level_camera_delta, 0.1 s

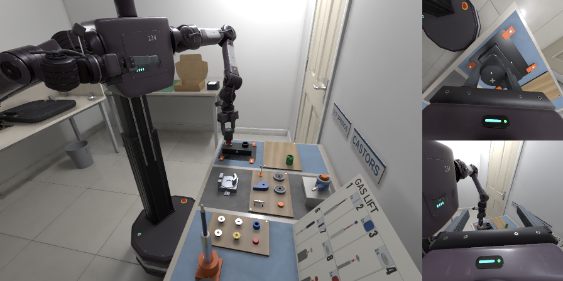R -205 89 632, 67 7 74, 73 -23 -64, 110. L 64 535 1034, 0 100 0, 86 0 52, 53. Base. Camera 658, -3 49 87, 100 6 0

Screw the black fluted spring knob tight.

R500500500500500500500 L500500500500554500490
